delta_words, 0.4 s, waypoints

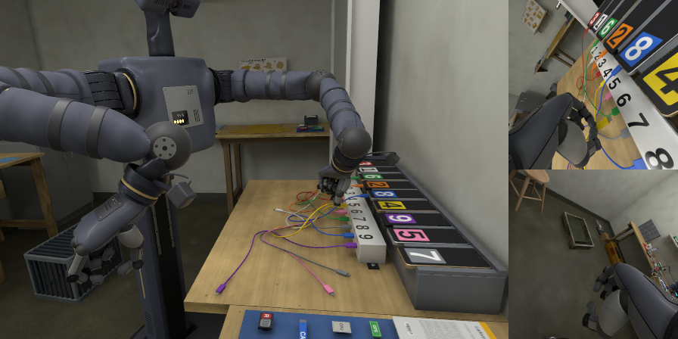R -232 285 423, -10 98 16, -83 0 -56, 9, tips 18 30 106, 18 64 107, 6 43 74, -10 40 66, -22 39 60. L 200 348 819, -20 98 0, -5 -1 -100, 0, tips 17 -39 107, 19 -52 109, 7 -45 64, -10 -43 57, -21 -41 52. Base. Camera 432, -1 28 96, 100 5 0

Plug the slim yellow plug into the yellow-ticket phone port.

R right 0t500500500i500500500m500499500r500500500l501500500 L right 41 down 7 near 7 cw 6 open 1t505473479i507525476r499500499l500499499
